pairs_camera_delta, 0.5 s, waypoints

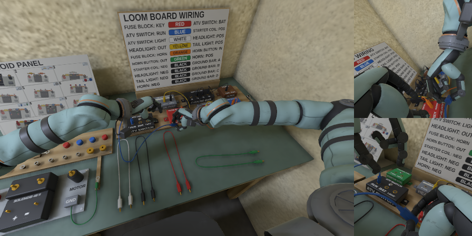R -10 33 557, -51 67 54, -37 -73 57, 0, tips 14 30 89, 16 47 91, 6 38 53. L -69 -11 499, 40 44 80, -55 82 -17, 13, tips 13 -22 105, 12 -57 105, 6 -37 62. Base. Head -16 43. Camera 544, 2 -67 -74

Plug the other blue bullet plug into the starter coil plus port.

R: position x=+16 y=+1 z=-10 rotation rx=-7.0 ry=-3.0 rz=+15.9 grip=-1 thumb thumb_x=+3 thumb_y=+17 thumb_z=-10 index index_x=+4 index_y=-17 index_z=-12 middle middle_x=+0 middle_y=-1 middle_z=+0 | L: position x=+47 y=+24 z=+1 rotation rx=+5.2 ry=+14.5 rz=-2.9 grip=-1 thumb thumb_x=+0 thumb_y=+0 thumb_z=+0 index index_x=+0 index_y=+0 index_z=+0 middle middle_x=+0 middle_y=+0 middle_z=+1 | base forward=+0 left=+0 turn_left=+0.0 | head pan=-0.2 tilt=+0.0
